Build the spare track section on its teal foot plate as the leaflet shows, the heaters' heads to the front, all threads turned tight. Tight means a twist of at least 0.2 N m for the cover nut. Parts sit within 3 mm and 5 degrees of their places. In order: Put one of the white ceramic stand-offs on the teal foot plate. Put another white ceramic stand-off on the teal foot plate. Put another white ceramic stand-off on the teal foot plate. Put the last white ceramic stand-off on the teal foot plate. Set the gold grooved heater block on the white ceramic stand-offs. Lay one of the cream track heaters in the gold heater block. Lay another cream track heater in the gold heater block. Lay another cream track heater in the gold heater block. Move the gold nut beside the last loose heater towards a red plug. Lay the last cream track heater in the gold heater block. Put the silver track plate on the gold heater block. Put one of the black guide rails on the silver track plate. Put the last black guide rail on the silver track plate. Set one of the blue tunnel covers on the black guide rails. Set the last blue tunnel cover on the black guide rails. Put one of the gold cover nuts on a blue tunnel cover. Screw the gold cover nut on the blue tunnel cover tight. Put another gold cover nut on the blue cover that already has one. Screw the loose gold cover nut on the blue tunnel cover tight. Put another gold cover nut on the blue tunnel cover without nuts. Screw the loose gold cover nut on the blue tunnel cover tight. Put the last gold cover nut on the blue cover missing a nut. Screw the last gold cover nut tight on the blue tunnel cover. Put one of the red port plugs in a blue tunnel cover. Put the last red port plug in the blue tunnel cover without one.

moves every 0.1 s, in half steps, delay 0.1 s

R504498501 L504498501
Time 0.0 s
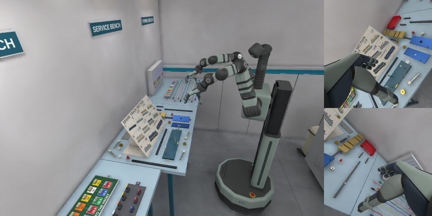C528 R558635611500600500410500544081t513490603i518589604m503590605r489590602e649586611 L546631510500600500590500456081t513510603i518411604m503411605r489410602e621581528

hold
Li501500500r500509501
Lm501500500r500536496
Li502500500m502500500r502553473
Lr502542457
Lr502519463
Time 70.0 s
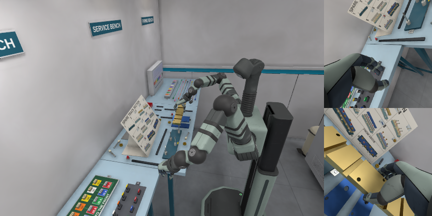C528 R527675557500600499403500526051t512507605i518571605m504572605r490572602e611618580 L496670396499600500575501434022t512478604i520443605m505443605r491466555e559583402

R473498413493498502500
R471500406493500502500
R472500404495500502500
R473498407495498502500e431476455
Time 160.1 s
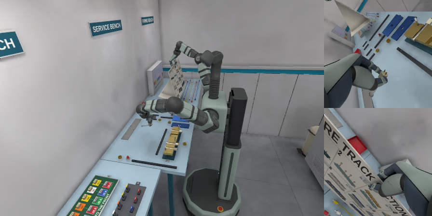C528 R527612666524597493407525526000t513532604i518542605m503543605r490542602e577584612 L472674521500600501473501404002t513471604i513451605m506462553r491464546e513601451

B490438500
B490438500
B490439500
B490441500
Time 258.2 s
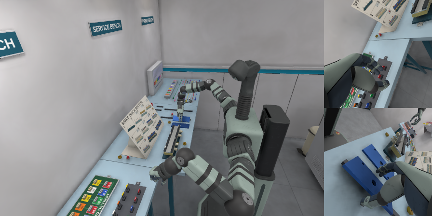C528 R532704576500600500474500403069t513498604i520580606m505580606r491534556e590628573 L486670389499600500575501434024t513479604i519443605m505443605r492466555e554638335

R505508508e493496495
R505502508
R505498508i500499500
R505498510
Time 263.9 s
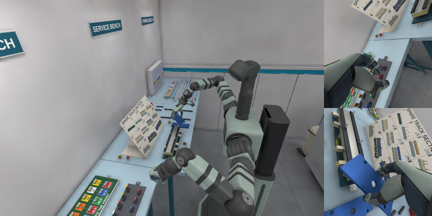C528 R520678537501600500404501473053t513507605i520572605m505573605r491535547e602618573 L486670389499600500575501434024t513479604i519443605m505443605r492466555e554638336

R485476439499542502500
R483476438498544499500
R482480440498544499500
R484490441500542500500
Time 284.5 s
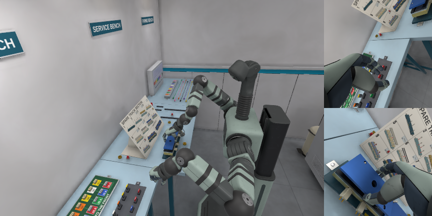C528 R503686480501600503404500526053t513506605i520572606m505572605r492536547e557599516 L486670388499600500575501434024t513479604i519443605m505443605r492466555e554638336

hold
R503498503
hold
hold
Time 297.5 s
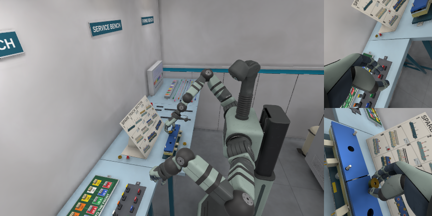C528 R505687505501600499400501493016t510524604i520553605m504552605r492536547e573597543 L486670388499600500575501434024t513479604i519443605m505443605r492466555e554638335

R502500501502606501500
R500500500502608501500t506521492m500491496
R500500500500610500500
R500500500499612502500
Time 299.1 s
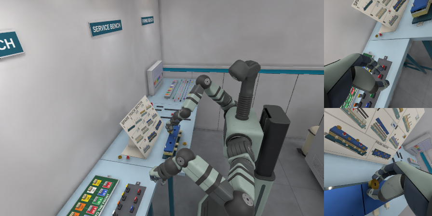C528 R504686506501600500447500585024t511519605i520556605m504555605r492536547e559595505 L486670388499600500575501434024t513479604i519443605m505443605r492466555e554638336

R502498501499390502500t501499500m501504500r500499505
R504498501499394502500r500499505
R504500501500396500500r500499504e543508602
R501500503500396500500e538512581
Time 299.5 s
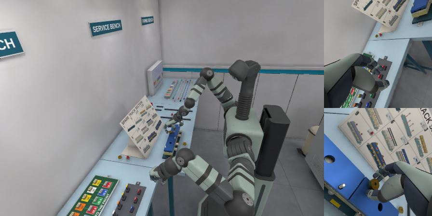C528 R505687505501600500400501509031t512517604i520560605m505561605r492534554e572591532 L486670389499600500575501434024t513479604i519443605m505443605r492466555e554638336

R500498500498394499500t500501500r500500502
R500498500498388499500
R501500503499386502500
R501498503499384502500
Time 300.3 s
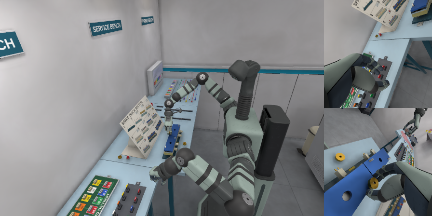C528 R504686505500600500493500400030t512518604i520560605m505561605r492534556e567603544 L486670388499600500575501434024t513479604i519443605m505443605r492466555e554638335

R504500501498386499500
R504498501498386499500
R506498502500396500500t500504500i500496500m500497500
R506498500502414501500t500505500i500495500m500495500
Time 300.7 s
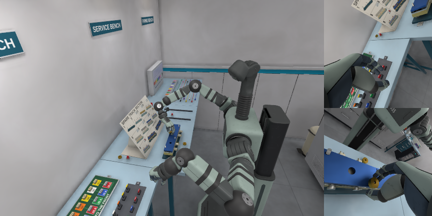C528 R504686506500600499571500430029t512518604i520560605m505561605r492534556e552612531 L486670388499600500575501434024t513479604i519443605m505443605r492466555e554638335

R504498501501444498500t500505500i500495500
R504500501501476498500t500505500i500499500m500495500
R503500503t500504500m500495500
Rt500501500i500498500m501500500
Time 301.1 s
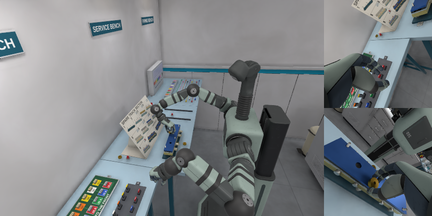C528 R504686505501600500591500459021t513523605i520557606m505555605r492534556e547615522 L486670388499600500575501434024t513479604i519443605m505443605r492466555e554638335

Rt501508497i499493498m500497498r500500499
R503500503500516500500t502516494i499489497m500493496r500500497
R503500503500544500500t502521493i498488497m499490496
R504498501499574502500t502513496i499492498m500494498r500500497
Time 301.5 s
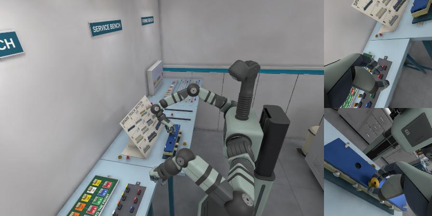C528 R504686506501600500587499450018t512525604i520556605m505555604r492534554e548615523 L486670388499600500575501434024t513479604i519443605m505443605r492466555e554638335

R504498501499598502500t503514496i498491498m500494498
R504498501500610500500r500500498
R504498501500612500500t504516495i498490497m500493498r500500498e563466566
R502498501500612500500t504518494i498489497m499492497r500500498
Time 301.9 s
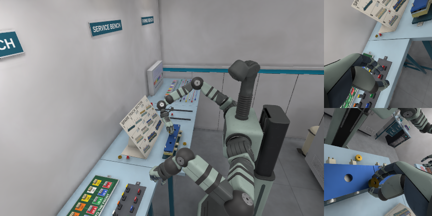C528 R504686506501600500530500405018t511525604i520556606m505554605r492534551e557609536 L486670389499600500575501434024t513479604i519443605m505443605r492466555e554638335

R503498499500614500500t504519493i499489496r500500498
R503498499502614501500r500501498
R503498499502614501500t505520493m500493497
R503498499499614502500e533470497
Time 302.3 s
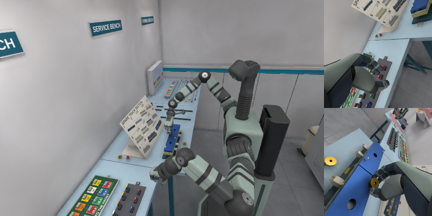C528 R505687505501600500438501422017t511525604i521555605m504553604r492535548e574599546 L486670389499600500575501434024t513479604i519443605m505443605r492466555e554638335

R501498498499614502500r500501499
R501500498502612501500e492464441
R501500498502606501500e473478434
R501498498502604501500e460484419
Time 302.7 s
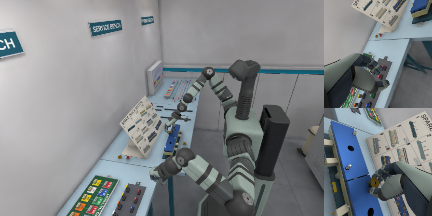C528 R505687506501600500400501494017t511525604i521555605m505553604r492536547e574593537 L487670388499600500575501434024t513479604i519443605m505443605r492466555e554638335

R499498497500604500500
R498500499500606500500
R498498499502610501500t507520493i497490497r499501499
R498498499502614501500
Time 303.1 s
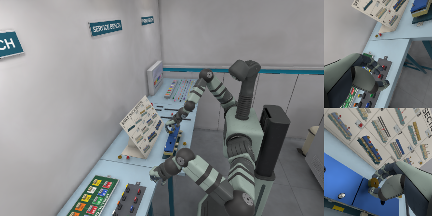C528 R505687506501600499426501567017t511524604i520555605m505553604r492536547e564591513 L487670388499600500575501434024t513479604i519443605m505443605r492466555e554638336

R497500501502616501500
R497500501500612500500
R498500499500594500500
R498498499500572500500t504515495i499493498m500496498
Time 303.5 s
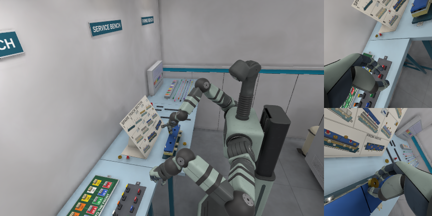C528 R505687506500600500489500599017t512524604i519555605m505553604r491537546e557599500 L486670388499600500575501434024t513479604i519443605m505443605r492466555e554638336

R500498500500540500500t501504499i500498499m500499499e477534476
R499498502500508500500t500499500i500501500m500501500
R499498502500470500500e513482505
R500500500500438500500t502500500i500501500m500501500
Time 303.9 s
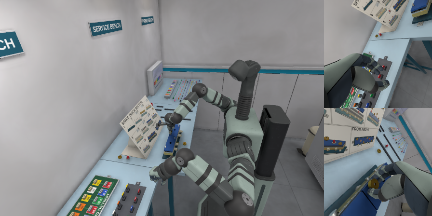C528 R504686506500600500510500599021t510521604i519555605m504554604r491537546e552605496 L486670388499600500575501434024t513479604i519443605m505443605r492466555e554637336

R503500499498410499500t502501500i500502500m500501500
R502500501498392499500t501498500i500504500m500503500
R502500501498386499500t500497499m500504500
R502500501498386499500t499498499i500502500m500503500
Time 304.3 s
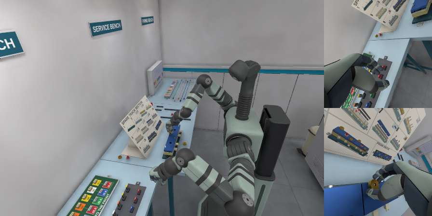C528 R504687506501600500435500576027t513519604i519559605m504557604r491537546e563592509 L486670388499600500575501434024t513479604i519443605m505443605r492466555e554638336

R503500499498390499500r500499502
R503500499499394502500m501501500r500499504
R502500501499396502500t500500501m501502501r500499504e541508596
R501500503500396500500i500501501r500499505e534514579
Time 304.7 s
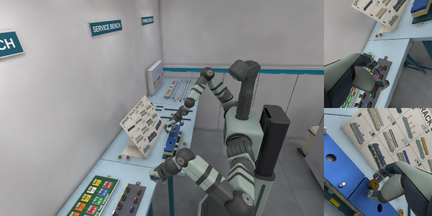C528 R505687505501600499401501515029t512518604i519559605m505559604r491535549e570590527 L486670388499600500575501434024t513479604i519443605m505443605r492466555e554638336

R502498501500392500500r501499504
R502498501500388500500r501499504
R501500503498386499500
R501498503497384501500
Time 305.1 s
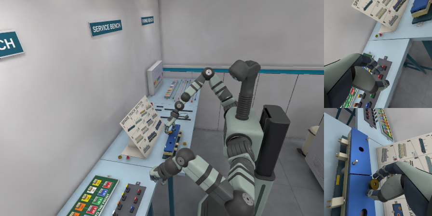C528 R505687505501600500422501438030t512518605i519561606m505560605r492534554e575595543 L486670388499600500575501434024t513479604i519443605m505443605r492466555e554638336

R502498501499386502500
R503500499500386500500
R504500500500386500500
R504500501500386500500
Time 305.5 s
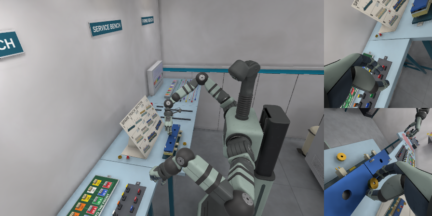C528 R504687505500600500497500400030t512518605i519561606m505560605r492534555e566603543 L486670388499600500575501434024t513479604i519443605m505443605r492466555e554638335

R504498501500386500500
R504498500500386500500t501502500i501497500m500499500
R506500502500400500500t501506500i501494500m500496500
R506500502501420498500t500506500i500493500m500495500
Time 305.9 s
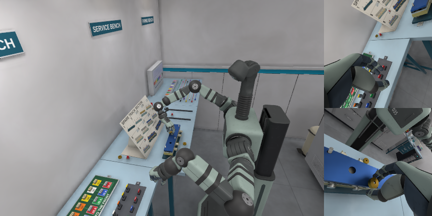C528 R504687505500600500574500433028t512519605i520559606m505560605r492534555e552612530 L486670388499600500575501434024t513479604i519443605m505443605r492466555e554638335

R504498501501450498500t500506500i500498499m500495500
R504498501500480500500t500500499m500495500
Rt500503499i500495499m500499500
Rt501511497i499491498m500496498r500500499
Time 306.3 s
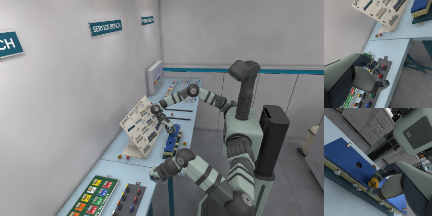C528 R505686506500600500591500459021t513522605i520556605m505555606r492534555e547616522 L486670388499600500575501434024t513479604i519443605m505443605r492466555e554638335

Rt501518495i498489498m500494497r500500497
R501500503500522500500m500494497
R501498503500550500500m500494497r500500498
R504498501500580500500t503516495i498489497m499493497r500500498
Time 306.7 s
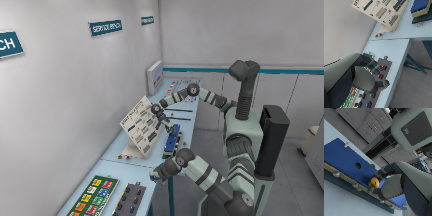C528 R504687506501600500586500448018t512524604i520555606m506555605r492534552e548615524 L486670388499600500575501434024t513479604i519443605m505443605r492466555e554638335

R504500501500602500500t503517494m499492497r500500498
R504498501499610502500t503516495m500493498r500500498
R502498501502612501500t503515496i499490497m500494498r500500498e564460562
R502498501500614500500r500500498
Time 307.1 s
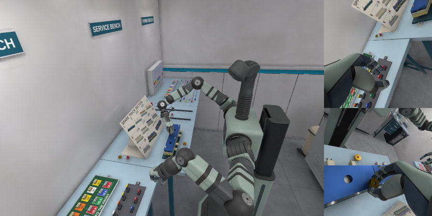C528 R505687506501600500526500403018t512524604i520555606m505554605r492534550e557608536 L486670389499600500575501434024t513479604i519443605m505443605r492466555e554638335

R502500501499614502500r500501498
R503500499501614503500i498491497
R503498499502614501500t504518494
R500500500500614500500t504520493i498490497m500493497r499501499
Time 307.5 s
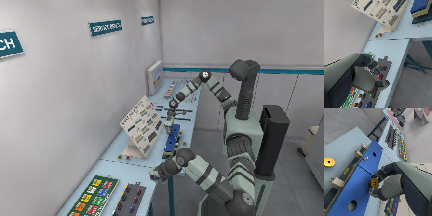C528 R505687505501600500434500425018t512523605i520553606m505554605r492535548e574598546 L487670389499600500575501434024t513479604i519443605m505443605r492466555e554638335

R500500500500614500500t504523492i498489496m500491496
R500500500500610500500e492464435
R500500500499606502500e473480434
R499498502502604501500t504522492e461486417
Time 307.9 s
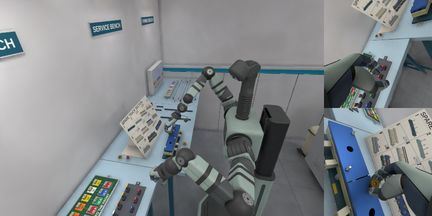C528 R505687505501600499400501498017t512524604i520553605m505554605r491536547e573592535 L486670388499600500575501434024t513479604i519443605m505443605r492466555e554638336

R499500502500604500500
R499500502500608500500
R499498502502612501500
R501498503502614501500
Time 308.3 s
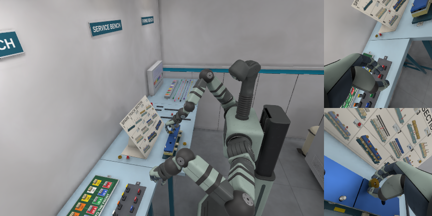C528 R505687505501600500422501562017t512523604i520553605m505554605r491536547e566590517 L486670388499600500575501434024t513479604i519443605m505443605r492466555e554638336

R501500503499616502500
R501500503499610502500
R501498503500592500500
R502498501500566500500t503514496i499494498m500495498e465552468
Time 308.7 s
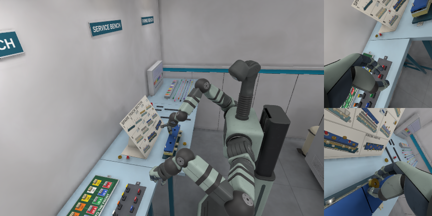C528 R504687506500600501500499600017t512524604i520553605m505554605r491536547e555601496 L486670388499600500575501434024t513479604i519443605m505443605r492466555e554637336

R502498501498534499500t501502500i500499500m500499500
R501498503498502499500t500499500i500501500m500500499
R501498503498464499500m500500499e515476510
R504500501500432500500t501500500i500501500m500501500
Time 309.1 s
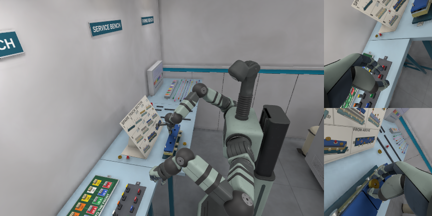C528 R504687506500600500502500600021t511521605i521554605m506556604r491536547e554602496 L486670388499600500575501434024t513479604i519443605m505443605r492466555e554638336

R504500501500406500500t501500500i500502500
R504500501498392499500t500497499i500504500m500504500
R502500501498386499500t500496499i500506500m500505500r500499503
R502500501498388499500t500497500r501498505
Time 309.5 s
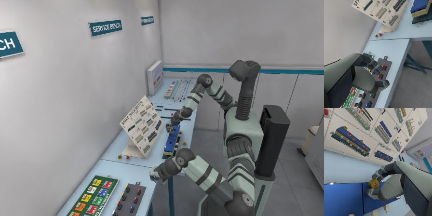C528 R505687505501600500440500580025t512519604i521557605m506558605r491536547e561594505 L486670388499600500575501434024t513479604i519443605m505443605r492466555e554638336

R502498501497392501500i499502500m500501500r501498506
R502498501499396502500t501500500r500499505
R501500503500396500500e538510598
R501500503500396500500r500500502
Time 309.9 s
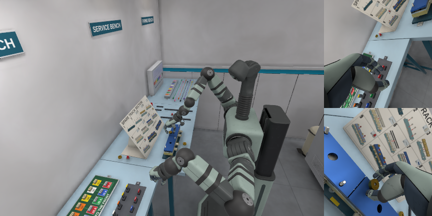C528 R505687505501600499401501511030t512517604i520560605m506561605r492533554e571590528 L486670388499600500575501434024t513479604i519443605m505443605r492466555e554638336

R502498501499392502500e519532580
R502498501500388500500
R501498503500384500500
R502500501499384502500
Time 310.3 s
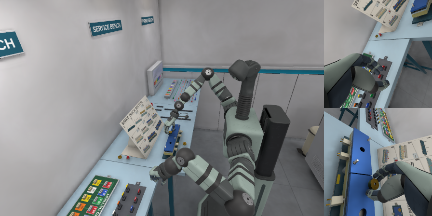C528 R505687505501600500424501435030t513518604i520560605m506560605r492533555e575596544 L486670388499600500575501434024t513479604i519443605m505443605r492466555e554638335

R502500501499386502500
R502498501500386500500
R504498501501386498500
R504500500501386498500
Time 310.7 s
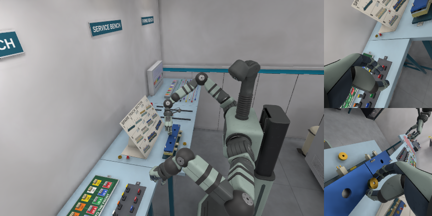C528 R504687505500600500501500400030t513518604i520560605m506560605r492533555e565604542 L486670388499600500575501434024t513479604i519443605m505443605r492466555e554638335

R504500500500386500500
R506500502498388499500t500501500i500499500
R506498502501404498500t500504500i500495500m500496500
R504498501501424498500
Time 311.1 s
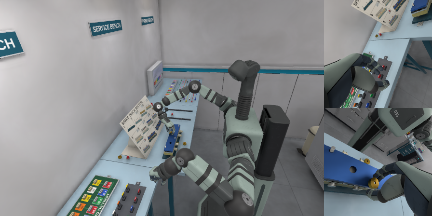C528 R504687506500600500576500435029t513518604i520560605m506560605r492533555e551612529 L486670388499600500575501434024t513479604i519443605m505443605r492466555e554638335

R504500501500456500500t500504500i500495500m500496500
Rt500504501i500499500m500496501
Rt500503500m500496500
Rm500495500
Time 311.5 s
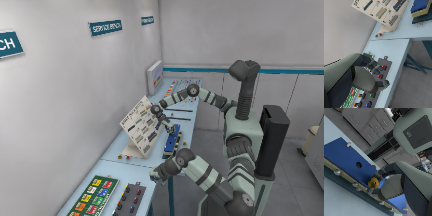C528 R504687505500600500591500458021t513523605i520557606m506555606r492533555e547615522 L486670388499600500575501434024t513479604i519443605m505443605r492466555e554638335

R503500503500504500500t501506498i500494498m500497498
R503498503500526500500t501514496i499490498m499493497r500500498
R503498503500556500500t502521493i498487497m499490496
R503498503500584500500t503520493r500500497
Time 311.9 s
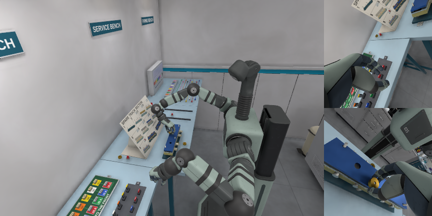C528 R504687506501600500580500440017t511525604i520555606m505554605r492534554e549614526 L486670388499600500575501434024t513479604i519443605m505443605r492466555e554638335

R504498501500604500500t504520493i498488496m500490496
R504498501500614500500r500500498
R502498501500614500500r500500498e567464566
R502498501500614500500
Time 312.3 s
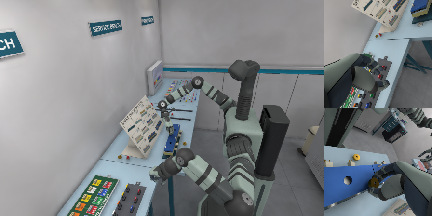C528 R505687505501600500522500402017t511525604i520555606m505553605r492534552e558608537 L486670388499600500575501434024t513479604i519443605m505443605r492466555e554638335

R504498501502614501500r500500498
R503498499502614501500
R503500499500614500500t505521493r500501498
R503500499499614502500
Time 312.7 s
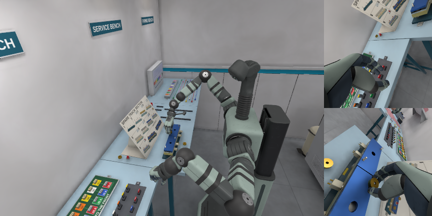C528 R505687505501600500439501421017t511524604i520554605m505553605r492534549e572600546 L486670388499600500575501434024t513479604i519443605m505443605r492466555e554638335

R503500499502614501500
R503500499502610501500e486466435
R503500499502606501500m499492496r500501499e470482433
R501500498500604500500
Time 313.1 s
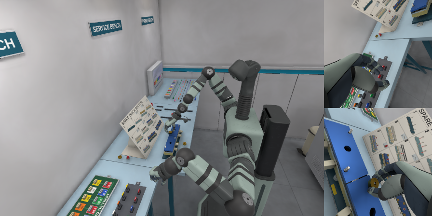C528 R505687506501600500400501493017t512524604i520554605m505553605r492535548e574592538 L486670388499600500575501434024t513479604i519443605m505443605r492466555e554638335

R501500498500604500500
R501498498502606501500
R500500500502610501500
R500500500502614501500
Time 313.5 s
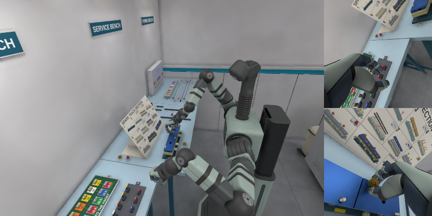C528 R505687506500600500432501573017t512524604i520554605m504552604r492535547e564592510 L486670388499600500575501434024t513479604i519443605m505443605r492466555e554638336

R500498500500616500500
R500500500500606500500
R500500500500588500500e456558452
R500498500500560500500t503511497i499495499m500496499
